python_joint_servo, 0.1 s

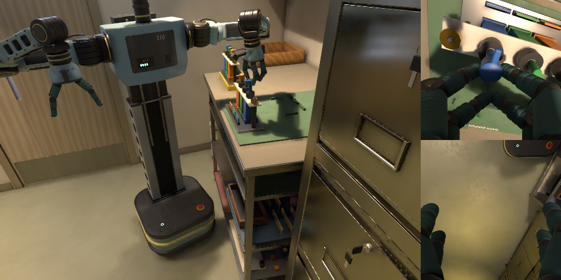R joints 94 94 -69 136 -72 107 134, 302 -329 1093, 0 0 -100, 0 100 0, 112, tips 19 -66 131, 19 66 131, -19 66 131, -19 -66 131. L joints 79 76 -63 126 -88 108 -137, 376 314 1060, 2 11 -99, -100 10 -1, 16, tips 18 15 131, 19 -16 131, -19 -5 128, -19 6 127. Torso joints 718. Base. Camera 1177 -307 1402, -76 39 -52, 48 87 -6
right.servo_j([1.638, 1.644, -1.208, 2.373, -1.256, 1.869, 2.346])
right.gripper.move(0.112)
right.move_thumb(0.019, -0.066, 0.131)
right.move_index(0.019, 0.066, 0.131)
right.move_middle(-0.019, 0.066, 0.131)
right.move_ring(-0.019, -0.066, 0.131)
left.servo_j([1.373, 1.333, -1.104, 2.200, -1.537, 1.892, -2.390])
left.gripper.move(0.016)
left.move_thumb(0.018, 0.015, 0.131)
left.move_index(0.019, -0.016, 0.131)
left.move_middle(-0.019, -0.005, 0.128)
left.move_ring(-0.019, 0.006, 0.127)
torso.move(0.718)
base.move(0.000, 0.000, 0.000)

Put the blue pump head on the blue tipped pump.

left.servo_j([1.368, 1.327, -1.109, 2.194, -1.538, 1.895, -2.364])
left.gripper.move(0.001)
left.move_thumb(0.018, 0.001, 0.125)
left.move_index(0.020, 0.007, 0.119)
left.move_middle(-0.019, 0.007, 0.121)
left.move_ring(-0.019, -0.006, 0.121)
